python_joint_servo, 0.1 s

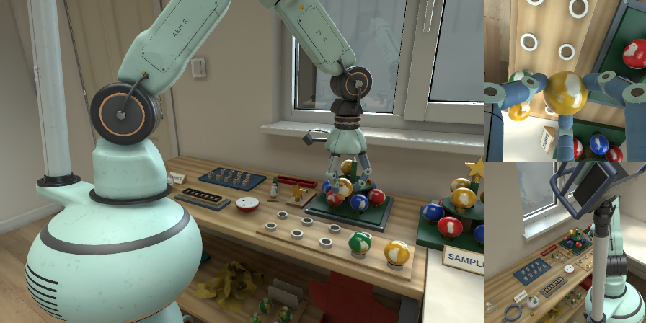R joints 48 29 107 10 38 -40, 302 -357 150, 0 0 -100, 96 -27 0, 44, tips 0 -30 147, 26 15 146, -26 16 147. Torso joints 267. Base. Camera -394 -516 450, 79 52 -32, 54 -84 -4
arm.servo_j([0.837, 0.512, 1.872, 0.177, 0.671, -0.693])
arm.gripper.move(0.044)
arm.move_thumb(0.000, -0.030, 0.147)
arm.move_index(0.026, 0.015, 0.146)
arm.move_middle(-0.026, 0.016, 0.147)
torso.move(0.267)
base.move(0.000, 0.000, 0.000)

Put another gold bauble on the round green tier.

arm.servo_j([0.816, 0.560, 1.695, 0.160, 0.790, -0.593])
arm.gripper.move(0.029)
arm.move_thumb(0.000, -0.016, 0.142)
arm.move_index(0.010, 0.005, 0.140)
arm.move_middle(-0.008, 0.005, 0.139)
